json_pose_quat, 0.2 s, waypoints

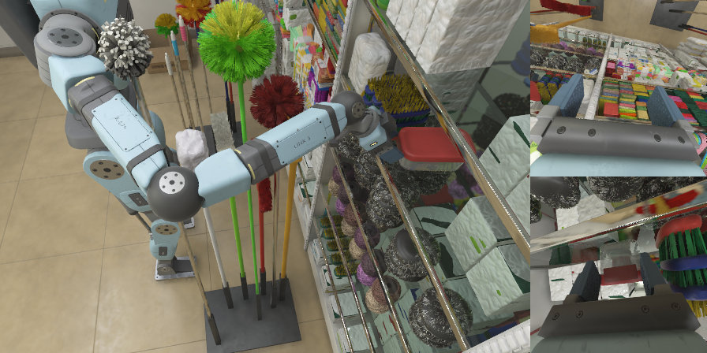R 760 -511 1306, 72 -14 -68, 19 98 0, 59. L 504 -86 1627, 0 0 -100, 0 100 0, 94. Camera 366 -1038 1973, 10 59 -80, 99 -17 0
{"right": {"position": [0.760, -0.511, 1.306], "rotation": [0.400, 0.089, 0.911, -0.040], "gripper": 0.059}, "left": {"position": [0.504, -0.086, 1.627], "rotation": [0.000, -0.001, 1.000, 0.000], "gripper": 0.094}}

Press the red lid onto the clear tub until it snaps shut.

{"right": {"position": [0.752, -0.511, 1.310], "rotation": [0.401, 0.089, 0.911, -0.039]}, "left": {"position": [0.503, -0.086, 1.628]}}
